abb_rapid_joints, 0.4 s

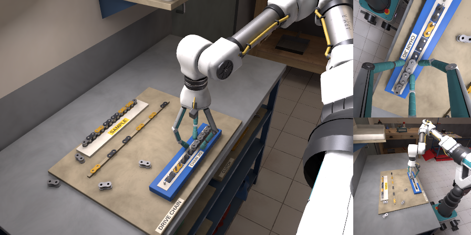R joints -39 119 43 141 100 -69 72, 418 -240 48, -2 4 -100, 100 -6 -2, 38, tips 0 -28 199, 21 12 199, -21 13 199. Torso joints 277. Base. Camera 104 314 694, 43 -63 -65, -84 -54 -3
MoveAbsJ [-39.1,118.6,43.0,140.8,100.4,-69.4,72.4], vmax, fine, tool0;
g_MoveTo 38.3;
Set_thumb [0.0,-27.7,199.1];
Set_index [20.8,12.1,199.0];
Set_middle [-21.4,12.6,198.6];
Set_torso [276.7];
Set_base [0.0,0.0,0.0];

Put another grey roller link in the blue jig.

MoveAbsJ [-37.7,118.6,43.7,140.6,102.4,-70.4,71.9], vmax, fine, tool0;
g_MoveTo 45.6;
Set_thumb [0.0,-26.4,199.1];
Set_index [23.2,13.3,198.9];
Set_middle [-30.3,17.6,199.6];
